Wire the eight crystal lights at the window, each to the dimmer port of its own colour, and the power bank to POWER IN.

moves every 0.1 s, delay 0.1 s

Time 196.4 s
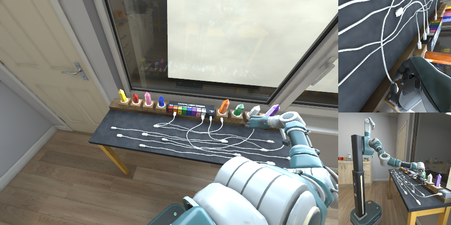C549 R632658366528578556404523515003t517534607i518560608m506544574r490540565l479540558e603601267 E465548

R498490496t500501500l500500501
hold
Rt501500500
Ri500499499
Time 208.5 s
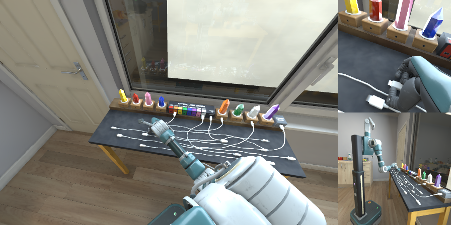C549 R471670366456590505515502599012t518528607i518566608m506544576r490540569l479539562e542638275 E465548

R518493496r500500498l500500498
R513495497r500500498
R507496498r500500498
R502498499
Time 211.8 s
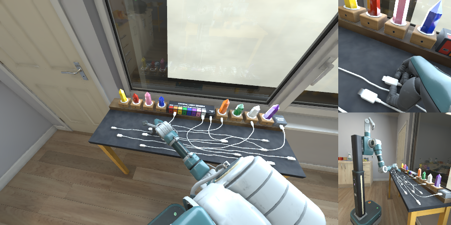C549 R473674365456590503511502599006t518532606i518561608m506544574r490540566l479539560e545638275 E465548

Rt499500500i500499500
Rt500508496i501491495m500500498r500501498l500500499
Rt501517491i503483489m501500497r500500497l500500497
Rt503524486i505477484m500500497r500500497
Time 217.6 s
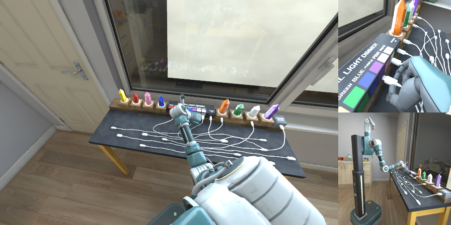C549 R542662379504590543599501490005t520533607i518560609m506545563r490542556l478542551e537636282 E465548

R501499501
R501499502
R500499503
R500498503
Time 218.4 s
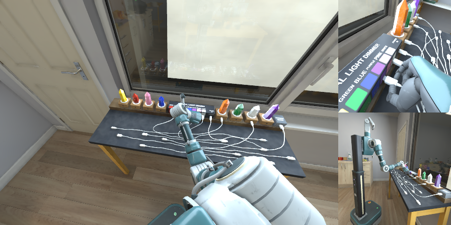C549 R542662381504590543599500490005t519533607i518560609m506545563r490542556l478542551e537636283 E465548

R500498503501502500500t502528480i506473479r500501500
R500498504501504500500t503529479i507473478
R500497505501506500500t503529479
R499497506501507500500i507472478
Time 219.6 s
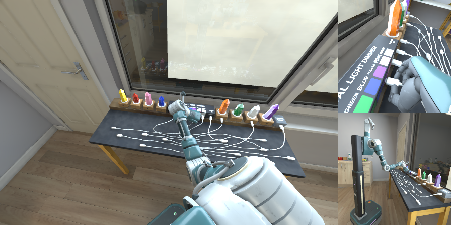C549 R543662382510590542597500477004t516534607i518561609m506545563r490543556l478542551e532634288 E465548

R499500496
R498501492t500498500i499502500e505502495
R497501488500498500500t500497501i499502500
R497500487500497501500t500494500i499506499m500500502r500499501l500499501
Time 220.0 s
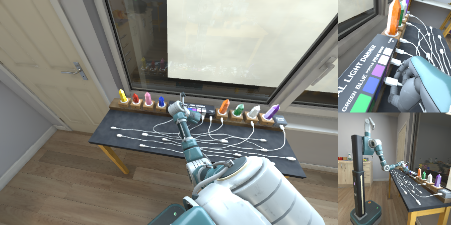C549 R542662378509590542598500478009t516531607i517564610m506545563r490543556l478542551e534635285 E465548

R498501488500496501500t501495500i500504499m500499506r500500503
R499500492t501498499r500499504l501498505
Ri500499499m500500506r500497504l501499504
Rt501501500m500500506r500498505l501499506
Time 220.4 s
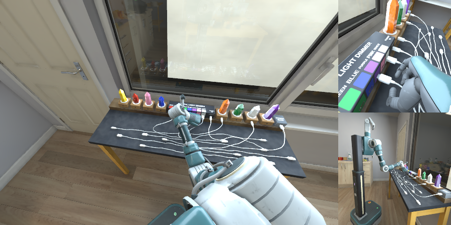C549 R541662376507590542598501481013t517527606i517567608m506544570r490540561l478540555e535636281 E465548

Rr500499505
Rl501499503
R500500500t501504500i501495500m500500501r500500503l500500502
R500501502t500505500
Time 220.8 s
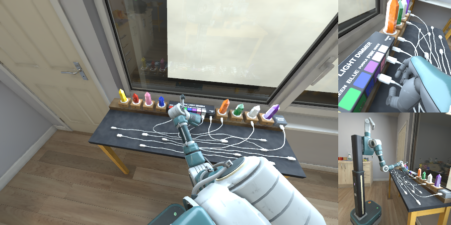C549 R541663377507590542598501481009t518530607i518564608m506544574r490540566l479539559e535636282 E465548

Ri501495500r500500501
Ri501495500
R499499499t500501500i500496500
Rt500502500i500497500
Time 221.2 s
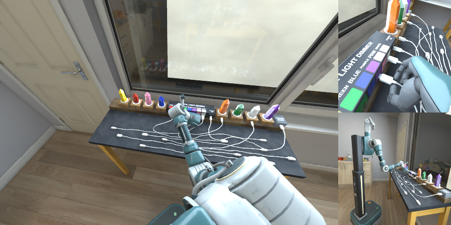C549 R541663377507590542598501481003t517533607i519559608m506544574r490540566l478539560e535636282 E465548

R500499500t500503500i499500500
R500499501i500499499
R501498503t501502498i501495498r500500499l501500499
R501498504t502506495i502491495m500500497r500500497l501500497
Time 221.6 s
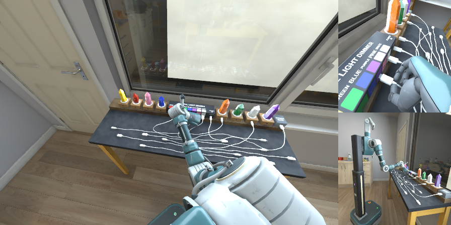C549 R542663378507590542598501481001t516535606i519558608m506544574r490540566l479539559e534636283 E465548

R501498505t503511494i503487493
R501499505t504514493i503486491m500500497r500500497l501500497
R501499506t504513494m500500497r500500497l501500497
Rm500500497r500500497
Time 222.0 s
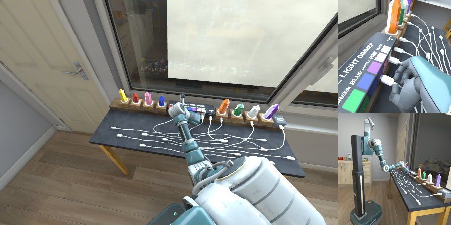C549 R542663379507590542598501481000t514536604i518557608m506544570r490540562l479539556e534636285 E465548

Rt505512495i503486492m500500497r500500497l500500498
Rm500500497r500501497l500500498
hold
Rt505510496i503487493m500500497r500501498l500501498
R501498506i502488493m500500497r500501498
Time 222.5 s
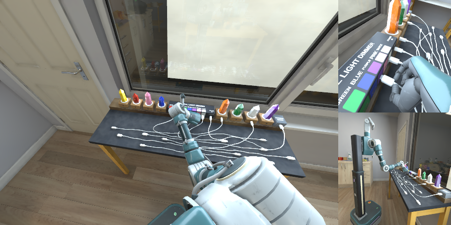C549 R542663379507590542598501481000t514536605i518557608m506544565r490541558l479540552e534636285 E465548

R502498508t504509497i502488494m500501498
R502497509i502489494m500501498r500501499l500501499
R502497510t505508497r499501499
Rt506507497i502490494l500501499
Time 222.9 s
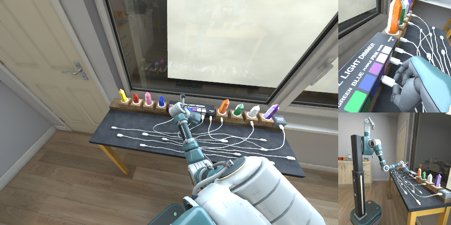C549 R543663381507590542598501481000t512536605i518558609m506545563r490542556l478541551e534635286 E465548

Rt506507498i502490495r499501499
Rt507506498i502491495
hold
Rr500501500
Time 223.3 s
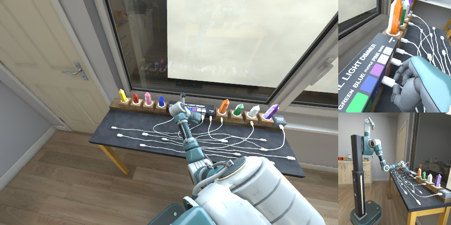C549 R543663381507590542598501481000t512536605i519558609m506545562r489543556l478542551e534635286 E465548

R499498504t506505499i501492496m500500501r500500501l500500501
R499499502t506503500i501496497m500499505r500500503l501499503
R498499500t506500501i500500499m500498508r500498508l501498507
R498500498t506499502i500502499m500500506r500499506l501498505
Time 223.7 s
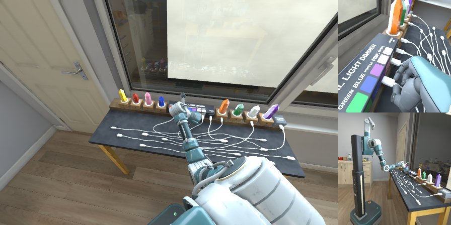C549 R542662380507590542598501481000t513536605i518559608m506543569r490541561l479540556e534635285 E465548

R498496497m500500503r500499503
R499491497t506498502m500500502r500500502l500500502
R499486497m500500502r500500502
R499483495t505499501m500500502r500500502
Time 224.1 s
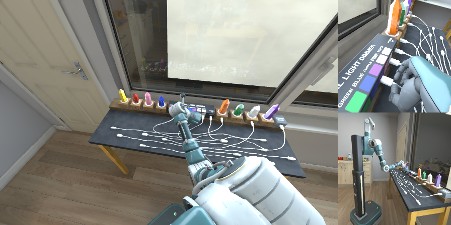C549 R542660379507590543598501481002t518534607i518560608m506543571r490541564l478539558e534635284 E465548

R499486495t501500500m500500502l501500501
R500492495t499501500m500500502r500499501
Rt498501499m500500502
hold
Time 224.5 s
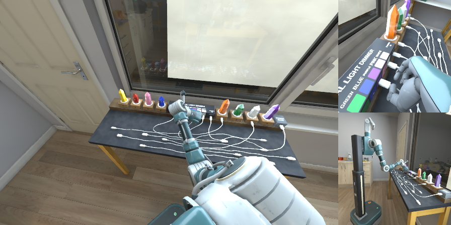C549 R542656378507590542598501481002t518535607i518560608m506543573r490540566l479539559e534636284 E465548

Rt499500500
R499498498t499496500i499503500
R500491494500499500500t500495500i500504500
R504484488499498499500t500496500i500504500
R517484485496493497500i500502500
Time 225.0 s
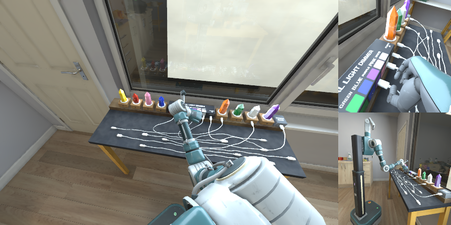C549 R542653375507591542598501483008t518531606i518563608m506543574r490540566l479539559e535636282 E465548

R531488484492488494500e535500491
R542494485490486492500e544498489
R546497485489485492500e546496486
R547499486489485493500e544495484
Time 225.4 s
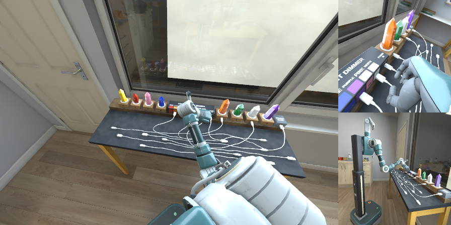C549 R557651370508594532600491501008t518530606i518564608m506543574r490540566l479539559e550636278 E465548

R547499486489485493500e544492483
R547499486489485493500
R547498485490485492500
R548499485490485492500
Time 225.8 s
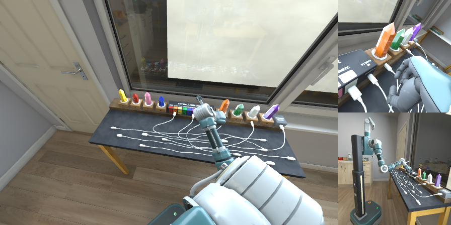C549 R576651364512597520596483524008t518530606i518564608m506543574r490540566l479539559e567632270 E465548

R547499485490486493500
R547499485489486493500
R547499486489485492500e538478479
R547500486490485492500e536476478
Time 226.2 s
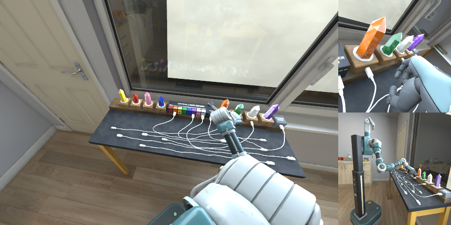C549 R595650359519598509586479546008t518530606i518564608m506543574r490540566l479539559e582625262 E465548

R547500485490485493500e533475478
R546499485490485493500
R546499485490485492500
R546500485489485492500
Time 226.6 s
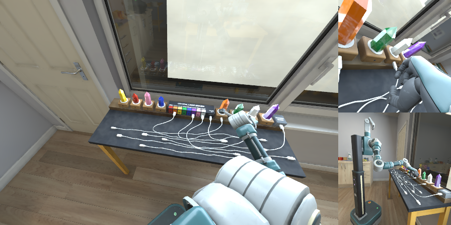C549 R615650353528596500572479566008t518530606i518564608m506543574r490540566l479539559e594615253 E465548

R546500485489486493500
R546499486490486493500
R546500486490485493500
R545502485490485492500e514477489
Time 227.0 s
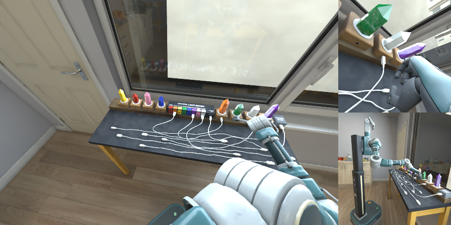C549 R634650348538592493555484582008t518530606i518564608m506543574r490540566l479539559e602604247 E465548

R542506486490485492500e504492492
R533516489490485492500e497503496
R522525492490485493500e499502501
R509529496489485493500
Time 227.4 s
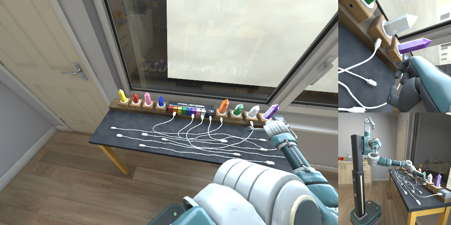C549 R649658343550586489532494594008t518530606i518564608m506543574r490540566l479539559e603602244 E465548

R501528498490485493500
R497523500492488494500
R497518499495493496500
R498510499498497498500
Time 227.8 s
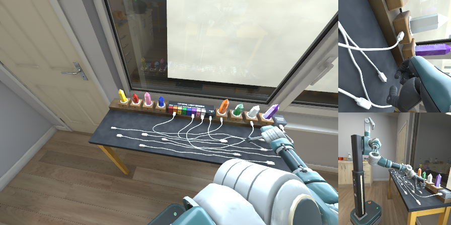C549 R649666343558581488519501598008t518530606i518564608m506543574r490540566l479539559e604601246 E465548

hold
hold
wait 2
R498500501
hold
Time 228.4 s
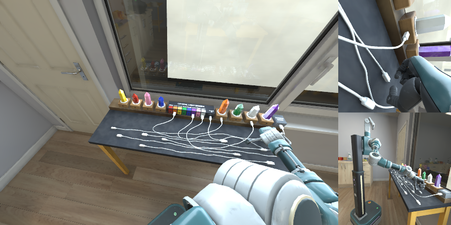C549 R649667343558581488518501598008t518530606i518564608m506543574r490540566l479539559e604601246 E465548

R498500501
R498499501
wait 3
R498500500
R497502501
R496503503
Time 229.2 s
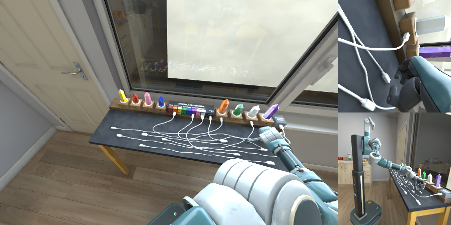C549 R649667343558581488518501598008t518530606i518564608m506543574r490540566l479539559e604602247 E465548

R496503503
R497503503
R497504502
R497504503
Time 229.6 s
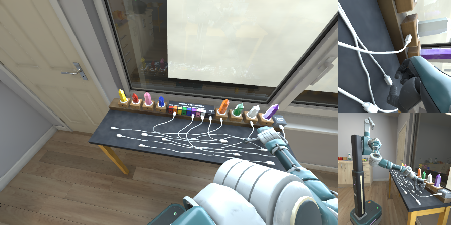C549 R648669344558581488518501598008t518530606i518564608m506543574r490540566l479539559e603603248 E465548

R497504502
R498504501
R498505500
R498505500
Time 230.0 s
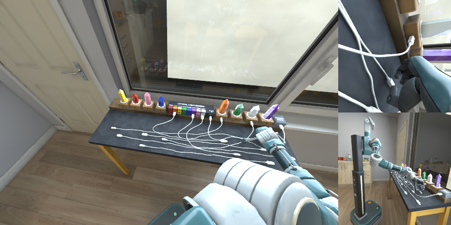C549 R647670345558581488518501598008t518530606i518564608m506543574r490540566l479539559e602604249 E465548

R498505500
R499505500
R499505499
R499505499
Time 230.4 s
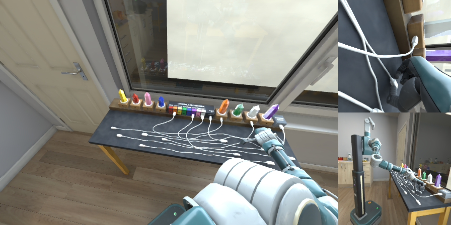C549 R647673345558581488518501598008t518530606i518564608m506543574r490540566l479539559e601606249 E465548

R499505499
R499499500
hold
R499499500
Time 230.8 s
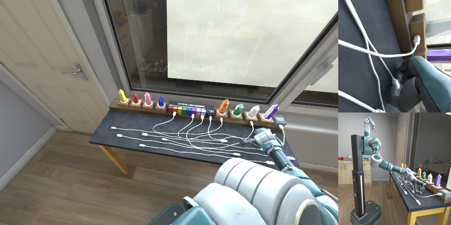C549 R647673345558581488518501598009t517530606i518564608m506543574r490540566l479539559e601606250 E465548

hold
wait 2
Rt500501500i500499500
R499498500t500505500i500495500
hold
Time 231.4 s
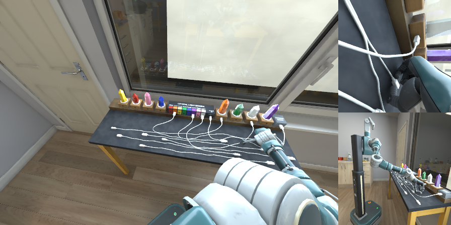C549 R647673345558581488518501598006t517532606i518563608m506543574r490540566l479539559e601606249 E465548

Ri500495500
Ri501495500
Rt501500498i501496498
Rt501510494i502489493m500500498r500500498l500500498
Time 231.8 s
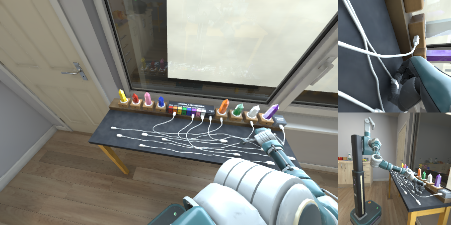C549 R647673345558581488518501598002t518534606i519558608m506543574r490540566l479539559e601606249 E465548

Rt503519488i504483487m500500497r500500497
Rt503521487i505481486m500500497r500500497l501500497
Rt503522486i505479485m500500497r500500497
Rt502523485m500500497r500500497l501501498
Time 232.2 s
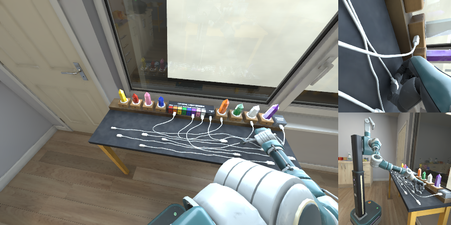C549 R647673345558581488518501598001t519535606i518558607m507543571r490540562l479539556e601606249 E465548

R499498499m500500497r500500497l500500498
R499489499m500500497r500500497l500500498
R499480500499499499500
R499479500498493498500i505478484m500500497r500501497l500501498
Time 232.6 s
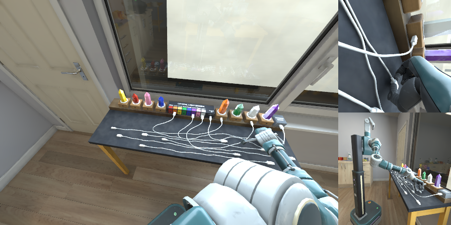C549 R647669345558581488518502598000t519535606i518558608m507543567r490540559l479540554e603604248 E465548

R498485499496486497500
R498488498495483496500e512479494
R498488499495482496500m500501498r500501499l500501499e509483494
R499487499495482496500e508484494
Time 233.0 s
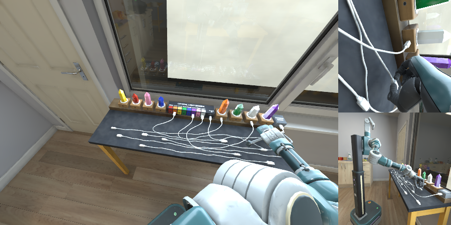C549 R647664345564577496497507600000t519535606i519558608m507544564r490541557l478541552e607596245 E465548

R500487499495481495500e509480496
R500486499495481495500m500501499r500501499l500501499e510477498
R501486499495482496500e511474500
R501486500495482496500e511474502
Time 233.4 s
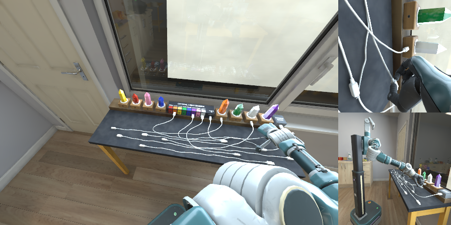C549 R648658345568573510469516594001t519535606i519558608m507545563r490542556l478542551e611587243 E465548

R503487501495482495500e507482502
R504489501495482495500e503492501
R505489502495483495500e501498502
R506491503495482495500e502498506
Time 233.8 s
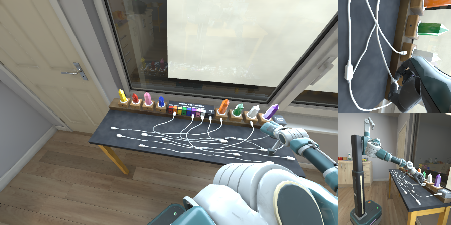C549 R650653347568570522448525582001t519535606i519558608m507545563r490542556l478542551e612583242 E465548

R507492504494482495500e502498508
R508494504494482495500e501502510
R507496505494482495500e498508510
R506497505495482496500e496514512
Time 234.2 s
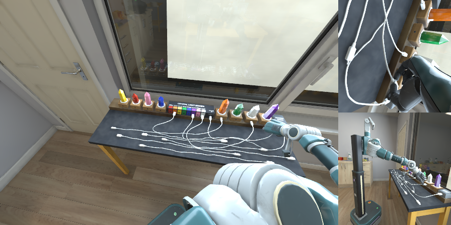C549 R652651349566568533433533567001t519535606i519558608m507545563r490542556l478542551e612583245 E465548

R506498505495481496500e495517514
R506498505494481495500e495517516
R506498505494481495500e495515519
R505497505494482495500e496513521
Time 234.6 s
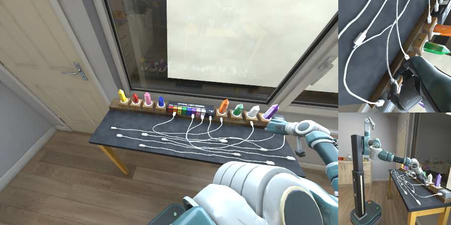C549 R655650351558567546419541542001t519535606i519558608m507545563r490542556l478542551e611589249 E465548

R504497505494482496500e496510523
R503498504494482495500e497508524
R503499505495483496500e497505525
R503499509496488497500e498501526
